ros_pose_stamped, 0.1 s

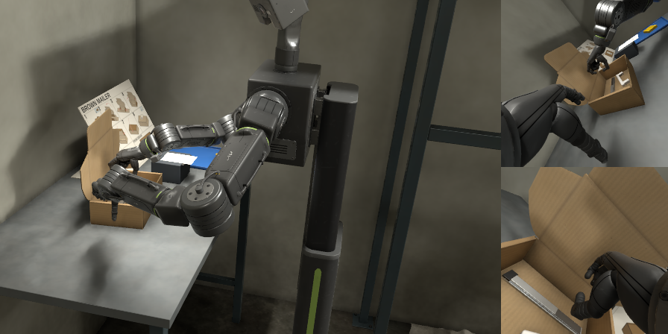R 545 -11 964, 28 5 -96, 94 16 29, 16, tips 14 18 90, 14 57 91, 5 36 62, -8 34 55, -18 33 50. L 465 237 1002, 21 -28 -94, -57 75 -35, 81, tips 12 11 103, 20 -89 104, 6 -89 105, -9 -34 56, -18 -33 51. Base. Camera -125 1455 1699, 16 -91 -39, -98 -20 7
right_pose: {position: {x: 0.5447, y: -0.0105, z: 0.9640}, orientation: {x: 0.638, y: 0.756, z: 0.111, w: 0.094}}
right_gripper: {position: 0.0162}
right_thumb: {thumb_x: 0.0135, thumb_y: 0.0181, thumb_z: 0.0902}
right_index: {index_x: 0.0142, index_y: 0.0575, index_z: 0.0910}
right_middle: {middle_x: 0.0053, middle_y: 0.0365, middle_z: 0.0619}
right_ring: {ring_x: -0.0084, ring_y: 0.0338, ring_z: 0.0551}
right_little: {little_x: -0.0181, little_y: 0.0326, little_z: 0.0497}
left_pose: {position: {x: 0.4647, y: 0.2372, z: 1.0021}, orientation: {x: -0.314, y: 0.933, z: -0.168, w: 0.054}}
left_gripper: {position: 0.0806}
left_thumb: {thumb_x: 0.0124, thumb_y: 0.0108, thumb_z: 0.1031}
left_index: {index_x: 0.0196, index_y: -0.0893, index_z: 0.1040}
left_middle: {middle_x: 0.0056, middle_y: -0.0894, middle_z: 0.1054}
left_ring: {ring_x: -0.0086, ring_y: -0.0338, ring_z: 0.0558}
left_little: {little_x: -0.0183, little_y: -0.0326, little_z: 0.0507}
base: {forward: 0.0000, left: 0.0000, turn_left: 0.000}

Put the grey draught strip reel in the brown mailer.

right_pose: {position: {x: 0.5426, y: -0.0857, z: 0.9713}, orientation: {x: 0.644, y: 0.753, z: 0.099, w: 0.085}}
right_gripper: {position: 0.0159}
right_thumb: {thumb_x: 0.0145, thumb_y: 0.0192, thumb_z: 0.0907}
right_index: {index_x: 0.0141, index_y: 0.0589, index_z: 0.0912}
right_middle: {middle_x: 0.0053, middle_y: 0.0360, middle_z: 0.0622}
right_ring: {ring_x: -0.0084, ring_y: 0.0338, ring_z: 0.0560}
right_little: {little_x: -0.0179, little_y: 0.0327, little_z: 0.0498}
left_pose: {position: {x: 0.4648, y: 0.2366, z: 1.0023}, orientation: {x: -0.314, y: 0.933, z: -0.167, w: 0.054}}
left_thumb: {thumb_x: 0.0125, thumb_y: 0.0102, thumb_z: 0.1038}
left_index: {index_x: 0.0195, index_y: -0.0895, index_z: 0.1040}
left_middle: {middle_x: 0.0056, middle_y: -0.0896, middle_z: 0.1054}
left_ring: {ring_x: -0.0088, ring_y: -0.0340, ring_z: 0.0563}
left_little: {little_x: -0.0180, little_y: -0.0325, little_z: 0.0510}
base: {forward: 0.0000, left: 0.0001, turn_left: 0.000}
